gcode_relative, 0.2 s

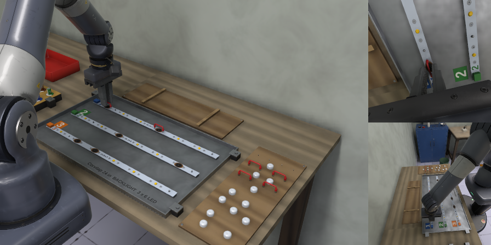R 511 234 26, 1 1 -100, -100 1 -1, 13. Base. Camera -195 -599 640, 67 50 -55, 60 -80 1

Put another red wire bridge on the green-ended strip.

G91 G1 X-0.3 Y-1.0 Z4.4
